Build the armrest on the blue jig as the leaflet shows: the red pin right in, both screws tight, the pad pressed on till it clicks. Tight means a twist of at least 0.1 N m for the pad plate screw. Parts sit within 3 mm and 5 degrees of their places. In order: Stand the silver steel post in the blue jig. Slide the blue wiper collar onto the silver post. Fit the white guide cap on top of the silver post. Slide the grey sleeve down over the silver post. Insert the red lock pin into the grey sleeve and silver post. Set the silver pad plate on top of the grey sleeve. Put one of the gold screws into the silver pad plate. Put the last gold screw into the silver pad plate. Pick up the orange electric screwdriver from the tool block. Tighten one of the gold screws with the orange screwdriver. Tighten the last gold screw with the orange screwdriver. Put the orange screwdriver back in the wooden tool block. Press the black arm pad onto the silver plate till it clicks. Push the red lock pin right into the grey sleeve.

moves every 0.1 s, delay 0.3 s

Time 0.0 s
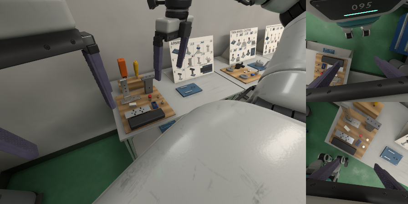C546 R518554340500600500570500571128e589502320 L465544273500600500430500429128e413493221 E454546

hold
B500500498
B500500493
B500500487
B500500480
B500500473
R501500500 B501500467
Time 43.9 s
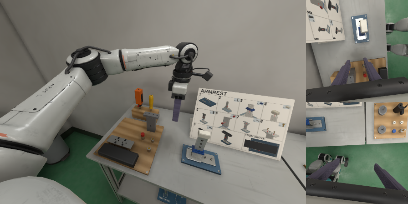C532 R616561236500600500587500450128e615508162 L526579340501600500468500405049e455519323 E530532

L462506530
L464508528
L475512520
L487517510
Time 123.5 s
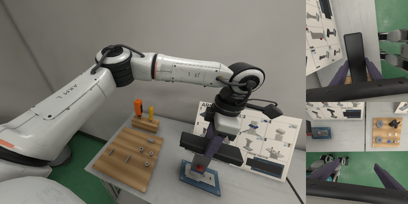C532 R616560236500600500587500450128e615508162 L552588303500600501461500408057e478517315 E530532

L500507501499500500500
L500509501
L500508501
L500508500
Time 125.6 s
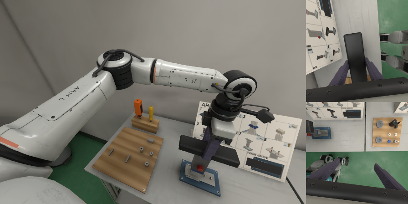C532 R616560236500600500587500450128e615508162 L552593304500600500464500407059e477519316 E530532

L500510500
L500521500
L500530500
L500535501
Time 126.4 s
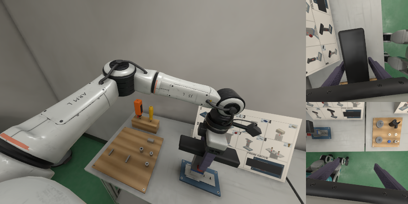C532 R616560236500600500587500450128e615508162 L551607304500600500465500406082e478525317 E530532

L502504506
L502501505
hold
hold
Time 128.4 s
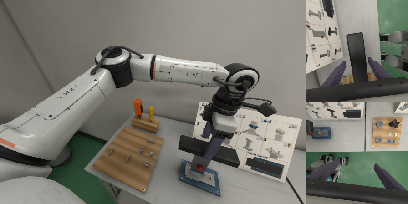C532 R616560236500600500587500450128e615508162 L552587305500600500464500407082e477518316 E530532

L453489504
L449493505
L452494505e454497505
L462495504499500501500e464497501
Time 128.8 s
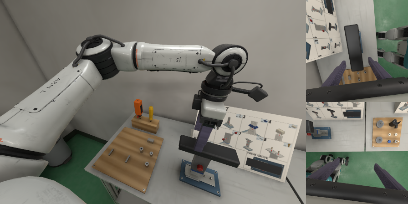C532 R616560236500600500587500450128e615508162 L539578307501600500465501407082e467513318 E530532

L474497502
L487499501
hold
L500500500
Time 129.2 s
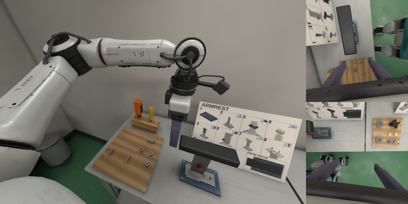C532 R616560236500600500587500450128e615508162 L521575309501600500465500406082e447511320 E530532

L500500500
hold
hold
hold
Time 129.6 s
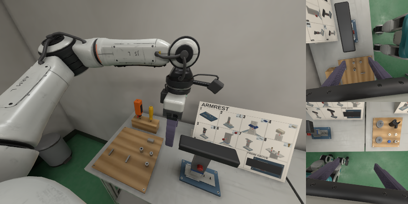C532 R616560236500600500587500450128e615508162 L518575309500600500464500407082e444511320 E530532

hold
hold
hold
hold
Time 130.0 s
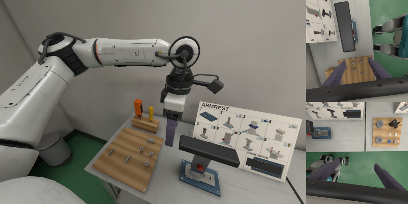C532 R616560236500600500587500450128e615508162 L518575309500600500464500407082e444511320 E530532

hold
hold
hold
hold
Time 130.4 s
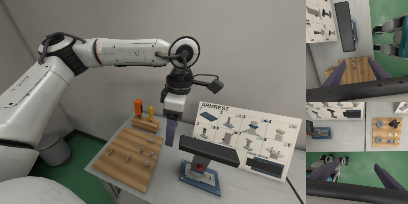C532 R616560236500600500587500450128e615508162 L518575309500600500464500407082e444511320 E530532

done
